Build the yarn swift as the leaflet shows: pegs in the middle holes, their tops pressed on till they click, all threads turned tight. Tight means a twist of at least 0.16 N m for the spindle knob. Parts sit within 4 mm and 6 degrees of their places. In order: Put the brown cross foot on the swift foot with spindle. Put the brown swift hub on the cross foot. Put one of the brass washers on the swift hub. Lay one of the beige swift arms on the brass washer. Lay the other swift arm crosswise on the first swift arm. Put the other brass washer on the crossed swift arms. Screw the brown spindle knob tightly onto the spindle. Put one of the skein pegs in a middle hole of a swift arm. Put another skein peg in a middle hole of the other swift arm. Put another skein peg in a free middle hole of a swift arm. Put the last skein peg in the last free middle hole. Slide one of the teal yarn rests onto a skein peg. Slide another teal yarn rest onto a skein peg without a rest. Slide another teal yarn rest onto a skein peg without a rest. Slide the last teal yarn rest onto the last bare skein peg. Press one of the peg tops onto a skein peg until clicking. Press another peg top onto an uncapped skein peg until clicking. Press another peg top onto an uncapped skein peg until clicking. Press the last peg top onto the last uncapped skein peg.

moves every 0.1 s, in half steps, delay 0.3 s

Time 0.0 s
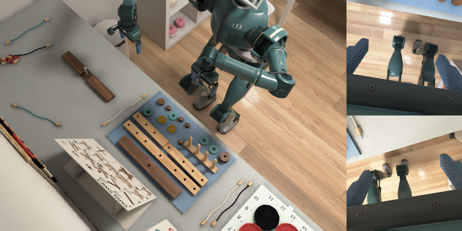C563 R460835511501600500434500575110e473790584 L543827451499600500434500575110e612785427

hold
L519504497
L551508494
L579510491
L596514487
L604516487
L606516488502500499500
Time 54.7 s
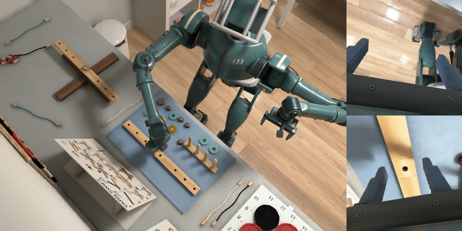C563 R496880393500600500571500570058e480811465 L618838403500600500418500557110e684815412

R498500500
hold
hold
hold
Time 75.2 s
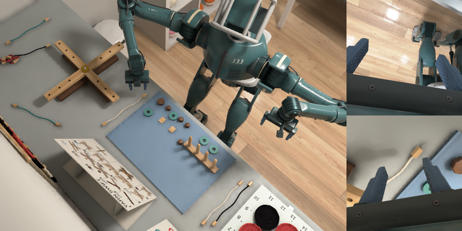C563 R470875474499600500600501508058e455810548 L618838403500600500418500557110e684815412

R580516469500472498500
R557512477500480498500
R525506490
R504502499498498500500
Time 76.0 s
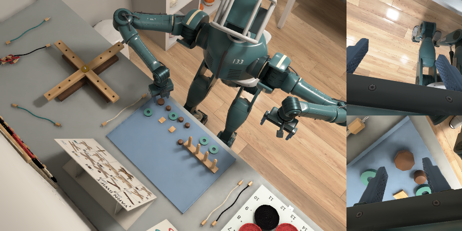C563 R496880464500600500592500539058e452804521 L618838403500600500418500557110e684815412

R500540500
R500534500500502500500
R500522500
hold
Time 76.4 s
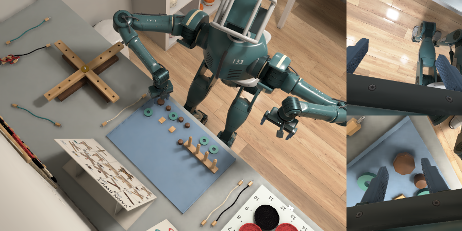C563 R496886464501600500592499539054e452807520 L618838403500600500418500557110e684815412

R500500500
hold
hold
hold
R500500500500500500472
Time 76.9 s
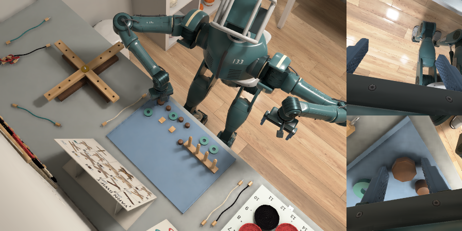C563 R496889464501600500593499538054e452808519 L618838403500600500418500557110e684815412

hold
hold
hold
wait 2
R495482503e502486507
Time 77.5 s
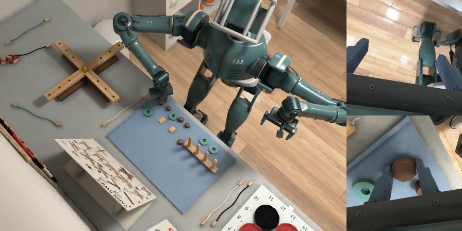C563 R496889464501600500593499538037e452808519 L618838403500600500418500557110e684815412

R486452505500498500500
R466436512500490500500
R438438524502480500500
R417448535502472500500
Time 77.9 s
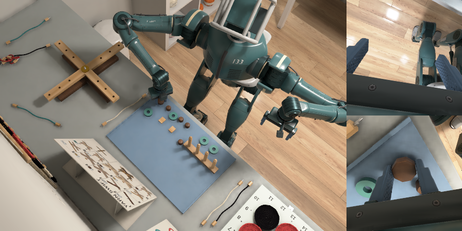C563 R495886464501600500592499538036e452807520 L618838403500600500418500557110e684815412

R408462538500470500500
R401476539500470502500
R399484538501468502500
R397488540501468502500
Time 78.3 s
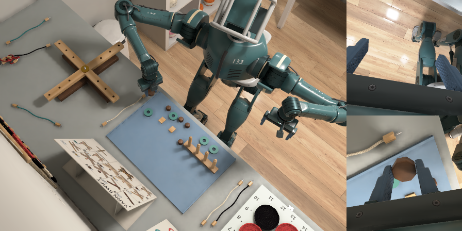C563 R481873470501600500585499553036e453805536 L618838403500600500418500557110e684815412

R397490540502468500500
R397490540502468500500
R397490540500468502500
R398490538500470502500
